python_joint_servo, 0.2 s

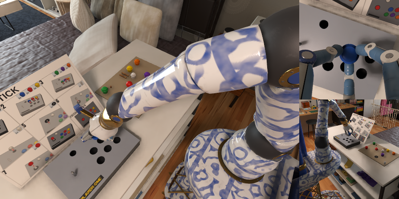R joints -50 22 -22 117 10 13 124, 514 252 949, 47 17 -87, -13 -96 -25, 25, tips 0 -20 146, 18 10 146, -18 10 146. Torso joints 524. Base. Camera 205 365 1505, 36 -50 -79, -80 -60 3
arm.servo_j([-0.877, 0.391, -0.378, 2.050, 0.166, 0.219, 2.172])
arm.gripper.move(0.025)
arm.move_thumb(0.000, -0.020, 0.146)
arm.move_index(0.018, 0.010, 0.146)
arm.move_middle(-0.018, 0.010, 0.146)
torso.move(0.524)
base.move(0.000, 0.000, 0.000)

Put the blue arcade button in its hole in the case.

arm.servo_j([-0.882, 0.462, -0.324, 2.011, 0.189, 0.196, 2.162])
arm.gripper.move(0.010)
arm.move_thumb(0.000, -0.015, 0.144)
arm.move_index(0.012, 0.006, 0.144)
arm.move_middle(-0.012, 0.007, 0.144)
